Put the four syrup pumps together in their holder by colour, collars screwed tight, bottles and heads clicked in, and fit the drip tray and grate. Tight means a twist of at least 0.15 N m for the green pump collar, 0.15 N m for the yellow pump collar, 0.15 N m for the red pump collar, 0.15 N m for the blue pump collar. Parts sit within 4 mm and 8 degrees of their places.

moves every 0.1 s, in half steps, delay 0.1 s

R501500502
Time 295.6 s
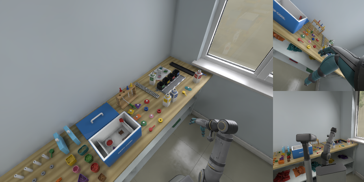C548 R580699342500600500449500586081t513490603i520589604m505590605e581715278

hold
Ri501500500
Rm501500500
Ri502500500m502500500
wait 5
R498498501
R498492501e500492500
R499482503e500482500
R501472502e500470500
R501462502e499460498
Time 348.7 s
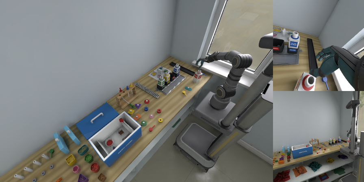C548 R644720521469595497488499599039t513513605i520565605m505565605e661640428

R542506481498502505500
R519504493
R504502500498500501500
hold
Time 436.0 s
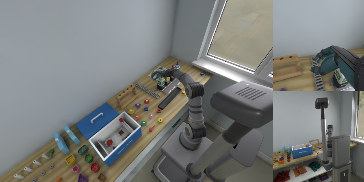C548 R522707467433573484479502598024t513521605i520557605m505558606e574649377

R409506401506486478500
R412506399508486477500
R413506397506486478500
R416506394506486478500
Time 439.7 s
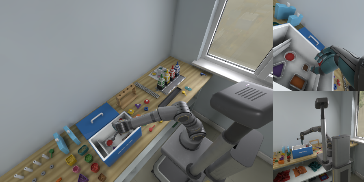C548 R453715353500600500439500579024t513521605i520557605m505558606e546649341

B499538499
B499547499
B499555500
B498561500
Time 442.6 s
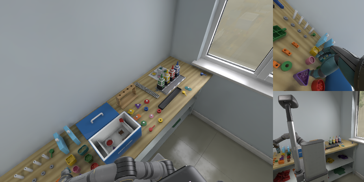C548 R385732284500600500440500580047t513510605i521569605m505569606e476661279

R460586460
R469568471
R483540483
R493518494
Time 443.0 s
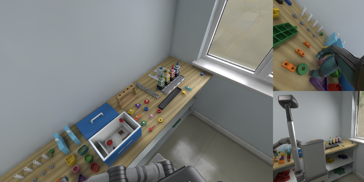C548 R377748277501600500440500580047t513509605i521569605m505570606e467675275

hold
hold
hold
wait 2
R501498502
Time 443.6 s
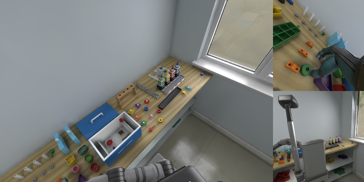C548 R376751276500600500440500580047t513509605i521569605m505570606e466677274

R500498500
hold
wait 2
R507518495
R512536491
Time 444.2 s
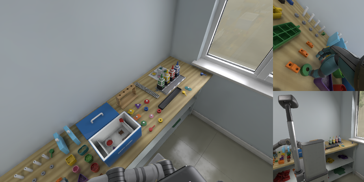C548 R376751276500600500440500580047t513509605i521569605m505570606e466677274

R511546489
R508544493498500501500
R504540499
R503536501
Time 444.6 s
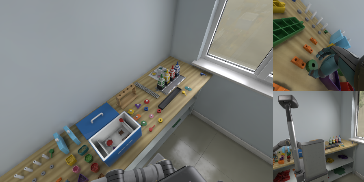C548 R378759274500600500440500580047t513509605i521569605m505570606e466679272

R501524502
hold
hold
hold
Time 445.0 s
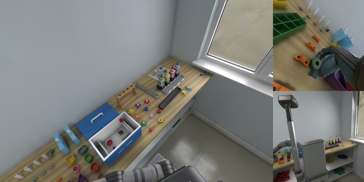C548 R378763274500600500440500580047t513509605i521569605m505570606e465682272

Rt500504500i499497500m500497500
Rt500506500i499495500m500494500
hold
Rt500505500i500495500m500494500
Rt500504500i500495500m500494500
Rt500504500i500495500m500494500
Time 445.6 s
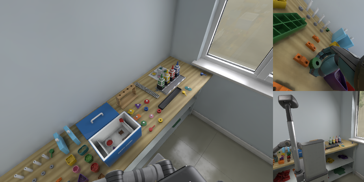C548 R378763274500600499440500580036t513515605i520564605m505564606e465682272

Rt500499500i500495500m500499500
Rt500505499i500498500m500498499
Rt500512498i500497499m500496498
Rt501517496i499496498m500493497
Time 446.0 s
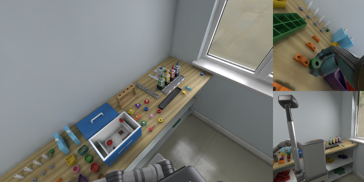C548 R378763274500600499440500580034t513514605i520560606m505561606e465682272

R501494502t501515497i499495499
R501468504500498500500t501515497i499493499m500492498
R503438507t501514497
R509412522500494500500i500492499
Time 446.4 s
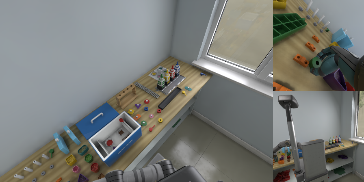C548 R377761274500600500439500579031t513517604i520561605m505561605e465681272

R518398538500492500500
R527400562500488500500
R534408579500488500500
R539422592499488498500
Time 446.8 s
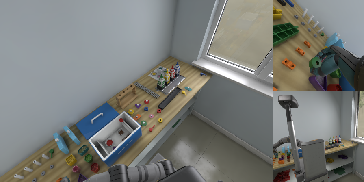C548 R380745279499600500436500577031t513517604i521561606m505561606e471669276

R542432599499488498500
R544442605500488500500
R547448611500490500500
R547454612500490500500
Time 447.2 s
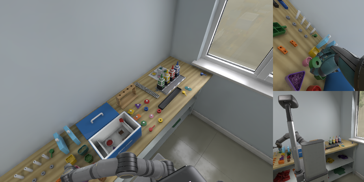C548 R387732296500600499430500571031t513517604i521561606m505561606e481656285

R545456613500490500500
R547458612500490500500
R547458612499490498500
R547458612499490498500
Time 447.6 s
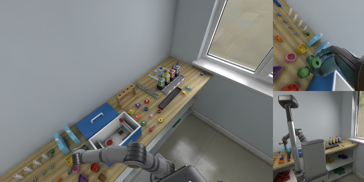C548 R395725316499600499426500567031t513517604i521561606m505561606e490650292

R548458614502490499500
R547458612502490499500
R548460614500490500500
R545458613500490500500
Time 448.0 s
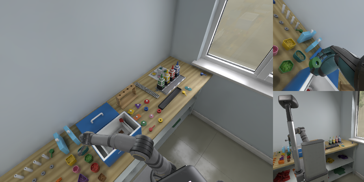C548 R404717335500600500422500562031t513517604i521561606m505561606e497647298

R547460612500488500500
R547458612500488500500
R547458612500490500500
R547460611500490500500
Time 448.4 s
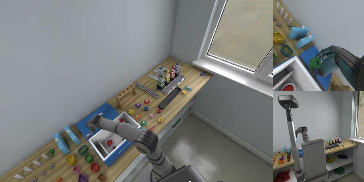C548 R412710355500600499418500557031t513517604i521561606m505561606e502647305

R544462605500490500500
R538468588500492500500
R529474568500494500500
R516484539t502514497i498492498
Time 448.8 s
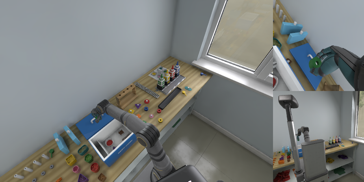C548 R420703373500600499415501552031t513517604i521561606m505561606e503649313

R507494519
hold
hold
hold
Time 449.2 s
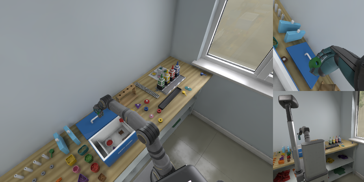C548 R422702378500600499414501551031t514517604i520561605m505560606e504650315

hold
hold
R500500500
R500500500500498500500
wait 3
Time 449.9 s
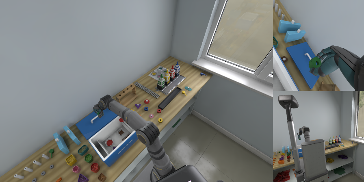C548 R421702378500600499414501550031t514517605i520561605m505560606e504650315

B500498500
B500494500
B500488500
B499481500
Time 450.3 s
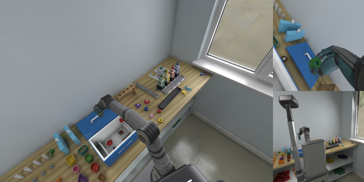C548 R422702379500600499413501550031t514517605i520561605m505560606e504650316

B499474500
Rt500514497 B499467500
B499461500
B499456500
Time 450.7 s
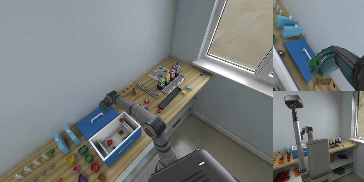C548 R431702387500600499413501550031t514517604i520561605m505560606e512650323

B499451500
B499446500
B499442500
B498438500
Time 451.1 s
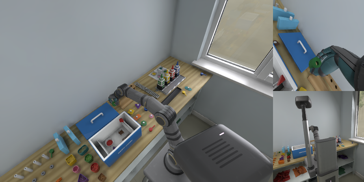C548 R447702402500600499413501550031t514517604i520561605m505560606e527650337

B498434500
B498431500
B499429500
B499428500
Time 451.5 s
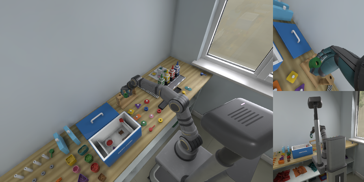C548 R469702422500600499413501550031t514517604i520561605m505560606e548650357

B498427500
B498427500
Rt499514497m500493498 B498427500
B498428500
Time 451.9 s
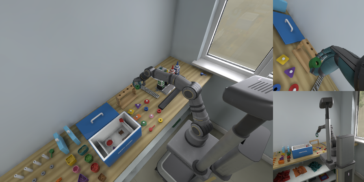C548 R492702443500600499413501550031t513517604i520561605m505560606e571650378

B498429500
B498431500
B499434500
B499438500
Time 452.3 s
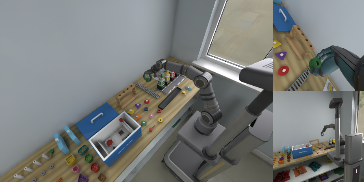C548 R514702464500600499413501550031t512517604i520560605m505560606e594650399

B499442500
B498446500
B498451500
B499456500
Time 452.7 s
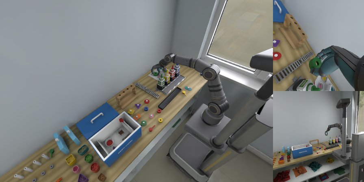C548 R532702481500600499413501550031t512517604i520560605m505560606e612650416

B499462500
Rt502515497 B499468500
B500474500
B500480500
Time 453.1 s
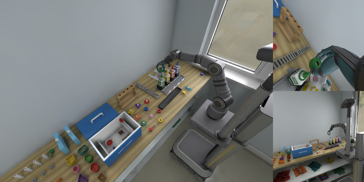C548 R544702492500600499413501550031t512517604i520560605m505560606e625650428

B500487500
B500494500
hold
hold
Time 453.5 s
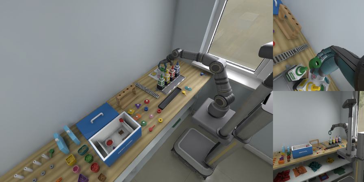C548 R547702495500600499413501550031t513517604i520560605m505560606e629650432

hold
hold
R501498502500494500500
R501500504500488500500
R502522506500484500500
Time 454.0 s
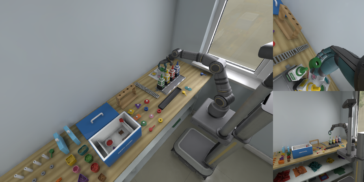C548 R547702495500600499413501549031t513517604i520560605m505560606e629651432

R504546505500484500500
R504556505500488500500
R503548503500490500500
R501530502
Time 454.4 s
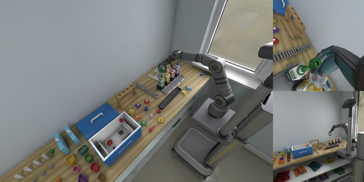C548 R547708496501600499409501541031t513517604i520560605m505560606e630652435

hold
hold
hold
R502508499
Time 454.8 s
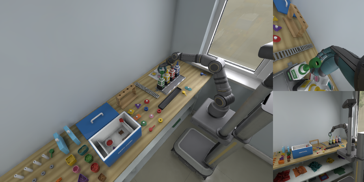C548 R547712496500600499408501539031t513517604i520560605m505560606e630653436

R504514499501500502500
R504520499
R502520499
R500528500
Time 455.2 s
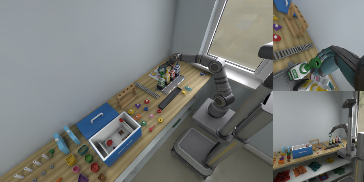C548 R548714495500600500408500539031t513517604i520560605m505560606e630652436

R498534501
R499538503
R501540502
R501536502
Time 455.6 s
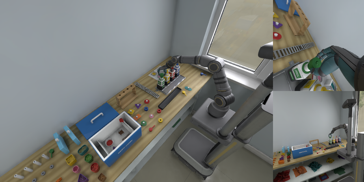C548 R548720495500600500408500539031t513517604i520560605m505560606e630653437

R500532500500508500500
R500522500499542498500
R500512500499578498500
R502502499502574499500
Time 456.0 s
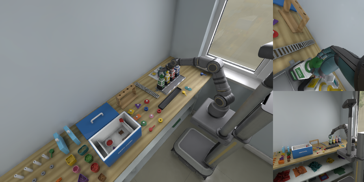C548 R548725496500600499414501551031t513517604i520561605m505560605e628654437

R500502500503544501500
hold
hold
hold
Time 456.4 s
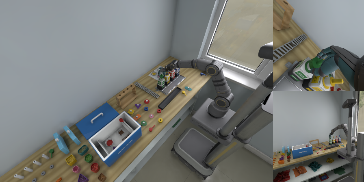C548 R547725496499600500430499572031t512517604i520561605m505561605e622652429

Rt502512498i500494499m500494499
Rt501504500i500498500m500498500
Rt500499500i500501500m500501500
R497502499t500499500
R476500499t500498500i500502500m500502500
R452498500t500498500i500503500m500502500
R443498514t501497500i500504500m500504500
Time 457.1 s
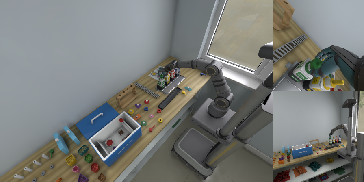C548 R546725495500600500430500572038t511512605i520562605m505562606e622652429

R450498531
R475500551
R500500558t498504499
R530500553t495505499
